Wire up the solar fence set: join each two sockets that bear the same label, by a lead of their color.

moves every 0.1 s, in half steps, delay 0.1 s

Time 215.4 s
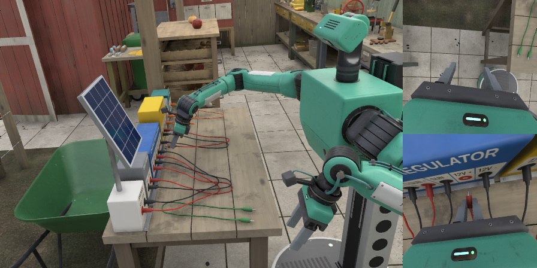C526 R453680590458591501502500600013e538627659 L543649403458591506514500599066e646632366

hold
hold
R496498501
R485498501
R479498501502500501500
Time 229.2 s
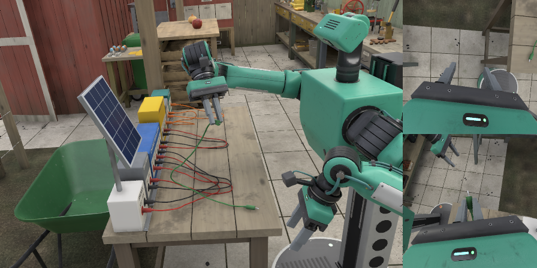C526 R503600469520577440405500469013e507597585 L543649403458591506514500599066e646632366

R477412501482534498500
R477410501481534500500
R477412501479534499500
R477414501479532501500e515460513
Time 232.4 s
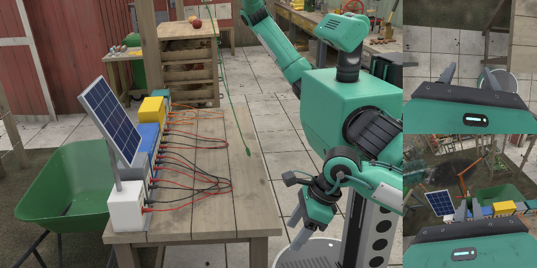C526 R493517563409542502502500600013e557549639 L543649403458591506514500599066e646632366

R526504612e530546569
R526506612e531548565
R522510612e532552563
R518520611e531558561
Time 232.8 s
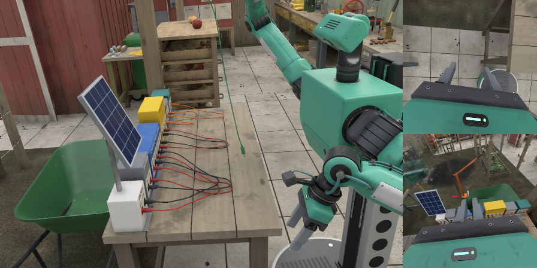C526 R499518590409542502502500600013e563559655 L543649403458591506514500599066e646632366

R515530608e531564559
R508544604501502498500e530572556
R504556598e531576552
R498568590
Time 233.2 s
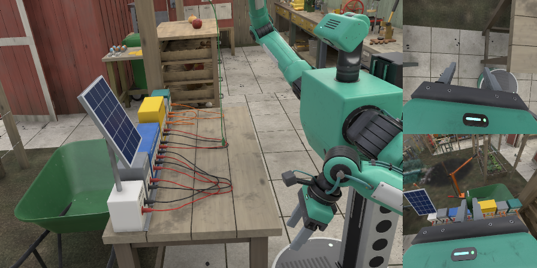C526 R501525613409542502502500600013e570573668 L543649403458591506514500599066e646632366

R494576582
R491582573501500498500
R488588568499500496500
R485590565498500493500
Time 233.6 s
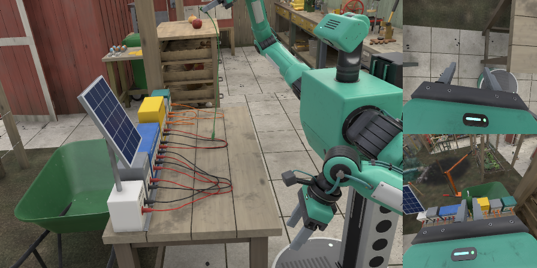C526 R499541631410543502503500600013e577591678 L543649403458591506514500599066e646632366

R486592563499500489500
R488592563501500485500
R488592563499500483500
R487592565499500483500
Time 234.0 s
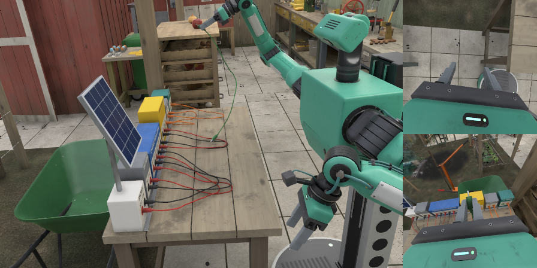C526 R496561644413549502502500600013e585607683 L543649403458591506514500599066e646632366

R487592565499500483500
R488594563499500483500
R488594563499500483500
R488592563501500484500
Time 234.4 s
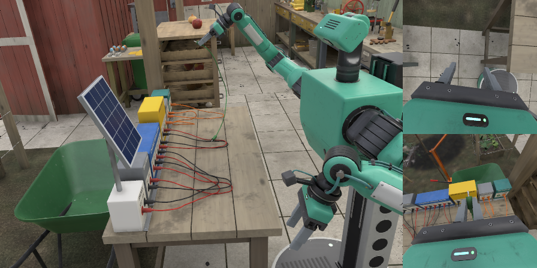C526 R492582658420560502502500600013e593617685 L543649403458591506514500599066e646632366

R488592563501500484500e521530501 Le500500500
R489592564499500483500
R488590563499500483500
R488592563499500483500
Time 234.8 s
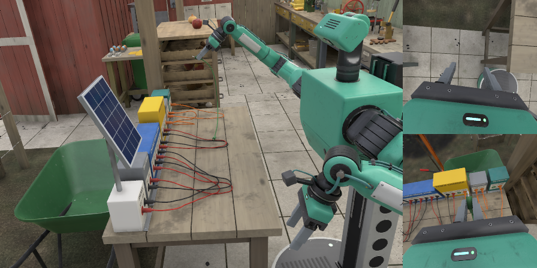C526 R489602672428569501502500600013e598623685 L543649403458591506514500599066e646632366

R488592561499500483500
R489592564499502483500
R489592564501502484500
R488590563501500484500
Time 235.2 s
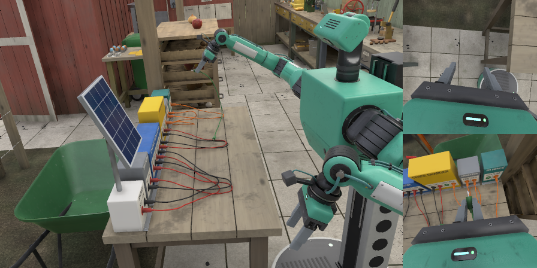C526 R486623686438578501502500600013e601624685 L543649403458591506514500599066e646632366

R488590561501500484500e485494499
R488590561499500483500e477494499
R486588563499500485500
R483590560501500485500
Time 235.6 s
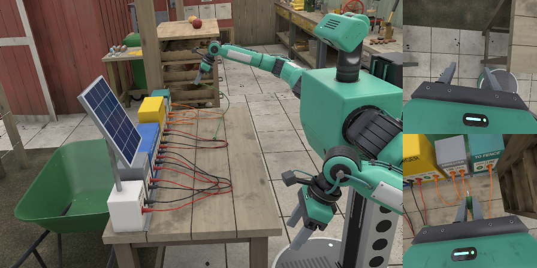C526 R482643699448585501502500600013e599623685 L543649403458591506514500599066e646632366

R476592553501500485500
R461590542501500490500
R452582531500500494500
R468550515501502496500
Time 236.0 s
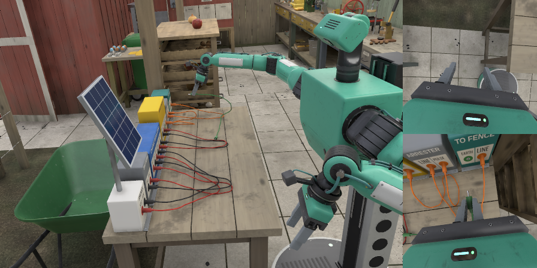C526 R478660710456590500502501600013e589618684 L543649403458591506514500599066e646632366

R491516503
hold
R503494497
hold
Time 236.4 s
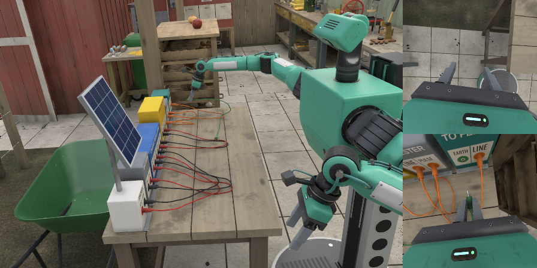C526 R472670714458591501503500600013e583616683 L543649404458591506514500599066e646632366

hold
R499498497
R498496493
hold
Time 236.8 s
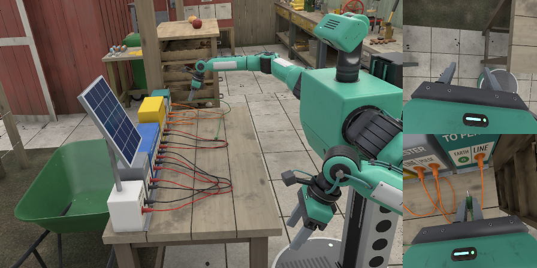C526 R472670713458591501502500600013e583616683 L543649403458591506514500599066e646632366

hold
hold
R468528500
R439556501
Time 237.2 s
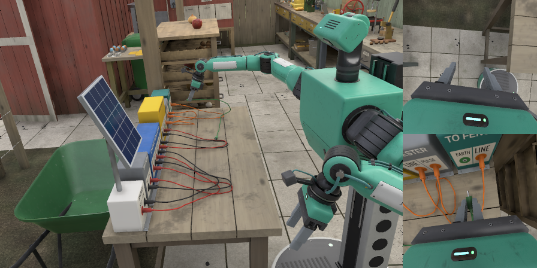C526 R471669713458591501502500600013e583616683 L543649403458591506514500599066e646632366

R430554500
R445532501e427492472
R464510501e446492478
R479498499
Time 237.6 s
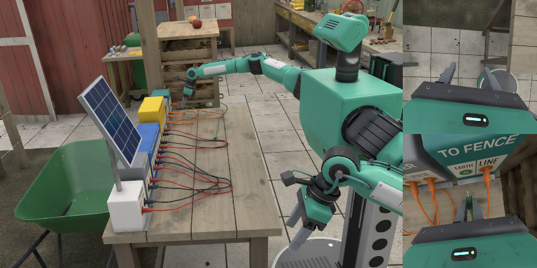C526 R458680713459591501502500600013e566613677 L542649403458591506514500599066e646632366

R492498499
hold
hold
hold
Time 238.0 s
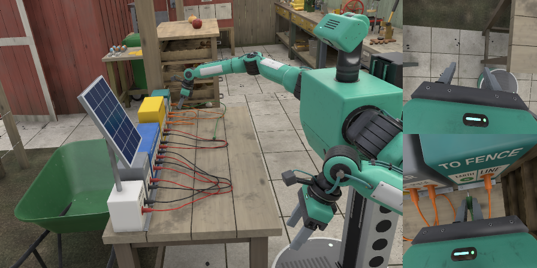C526 R455680713458591501503500600013e562613676 L543649403458591506514500599066e646632366

hold
hold
R504496501
R506496502
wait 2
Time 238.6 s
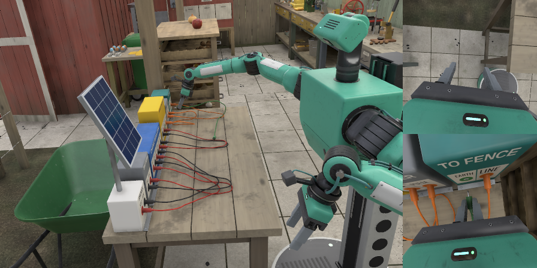C526 R455680713458591501503500600013e562613676 L543649403458591506514500599066e646632366

hold
R498496499
R489496501
R481494500498500499500
R479496499
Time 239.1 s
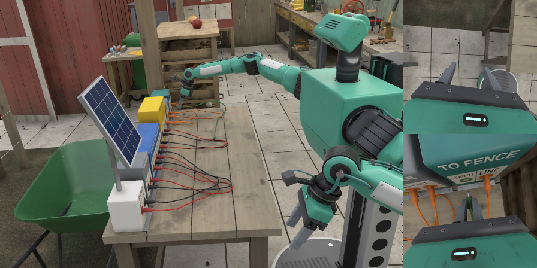C526 R454679713458591501502500600013e561613675 L543649403458591506514500599066e646632366

R479496499
R483496501
R485496501
R485498499
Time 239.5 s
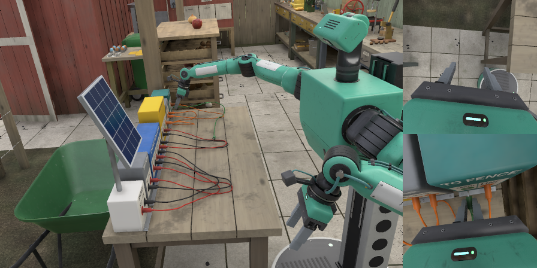C526 R450679714458591501502501600013e554614671 L543649403458591506514500599066e646632366

R485498499
R485496501
R483496501501502503500
R480496502
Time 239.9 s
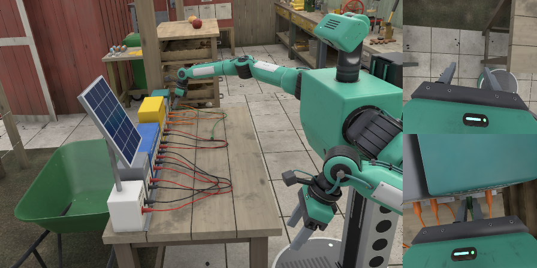C526 R447679714459591500502501600013e549615668 L543649403458591506514500599066e646632366

R479498501
hold
hold
hold
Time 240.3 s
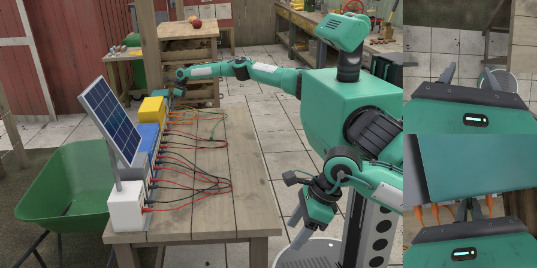C526 R445679714460591501503501600013e546616666 L543649403458591506514500599066e646632365

R499498502
R506498502
R508498501
hold
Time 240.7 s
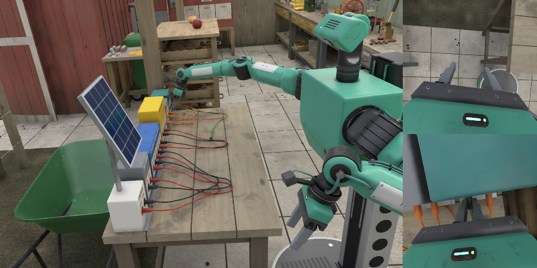C526 R445679714459591501503500600013e548616668 L543649403458591506514500599066e646632366

hold
R504496499500500500517
hold
R504496499
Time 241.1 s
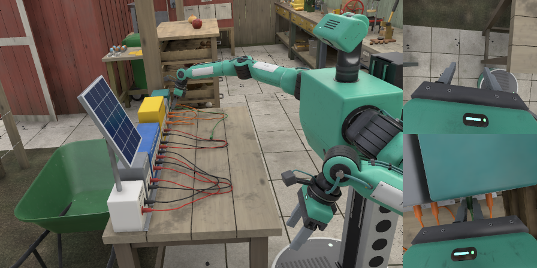C526 R445679714458591501503500600014e549615668 L543649403458591506514500599066e646632366

hold
R503494497
R513482494
R525468487500498500500
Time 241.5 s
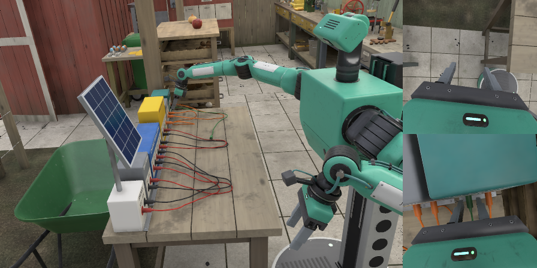C526 R446679714458591501503500600030e550615669 L543649403458591506514500599066e646632366

R543462466500494500500
R555468442500486500536
R554478431500476500500
R546488431498468499500
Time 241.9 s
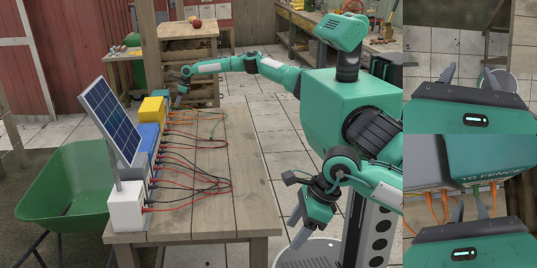C526 R454673707458591499498500600038e564612676 L543649403458591506514500599066e646632366

R540496435498462499500
R540500437498460499500
R539498439500460500500
R541498440500460500500
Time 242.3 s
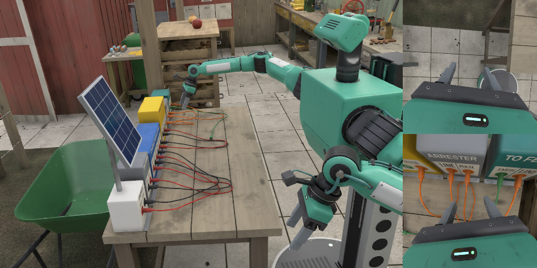C526 R462672693460591488473500596066e576614681 L543649403458591506514500599066e646632366

R541496440498462499500
R541498440498462499500
R540498442500462500500
R540498442500462500500
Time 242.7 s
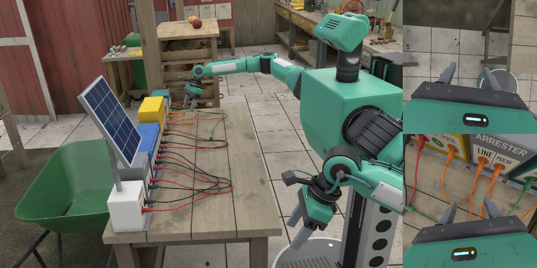C526 R471672680464591478447500585066e583616683 L543649403458591506514500599066e646632366

R540498442498462499500
R542498442498462499500
R542498442500462500500
R542498442500462500500
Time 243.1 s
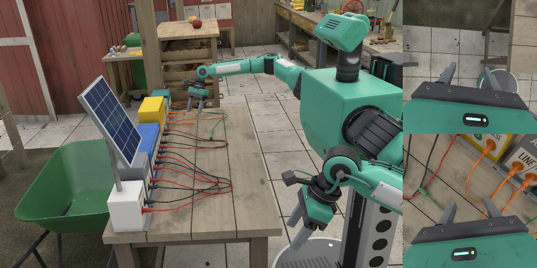C526 R479672668472591468425500566066e587618684 L543649403458591506514500599066e646632366

R540498442499462497500
R540498442499462497500
R542498442500460500500
R544498443500462500500
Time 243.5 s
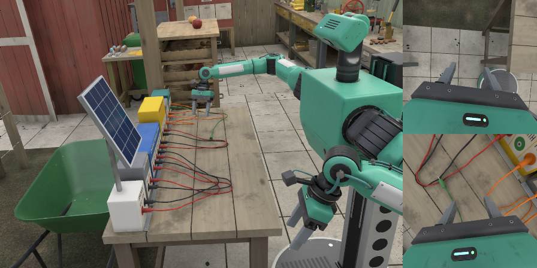C526 R488672656482591462410500543066e590618684 L543649403458591506514500599066e646632366

R545502439498464499500
R544506437498466499500
R536512440500476500500
R528518448500486500500
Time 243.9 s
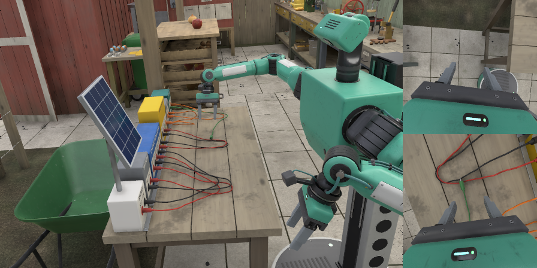C526 R497673643493591459401500517066e591619684 L543649403458591506514500599066e646632366

R517518468
R507514485
R502508494
hold
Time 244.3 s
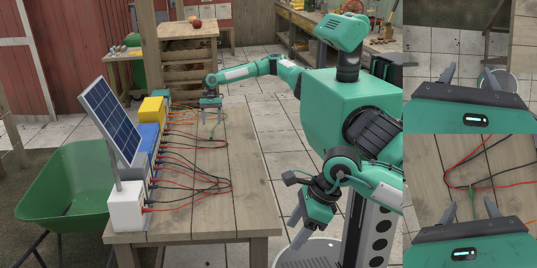C526 R500676636496591458401500511066e592619685 L543649403458591506514500599066e646632366

hold
hold
R499516496500500500460
R497536489499502502460
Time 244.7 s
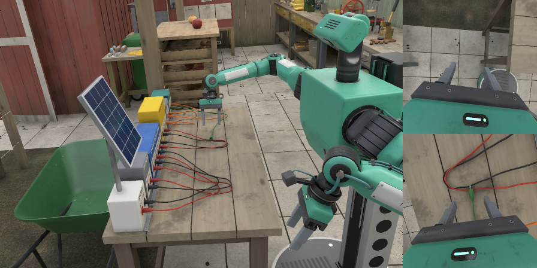C526 R500677635496591458401500511066e591619684 L543649403458591506514500599066e646632366

R496554482499502502461
R496558480500502500500
R497546482
R501530485
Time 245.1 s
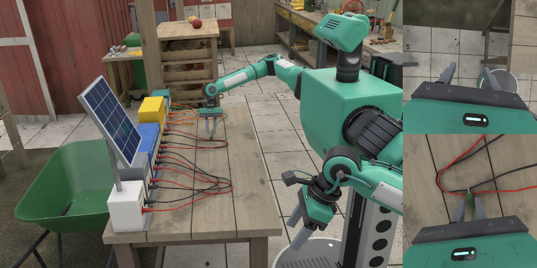C526 R499689631495591458401500512024e588619684 L543649403458591506514500599066e646632366

R503514492
hold
hold
R500498500499500502476
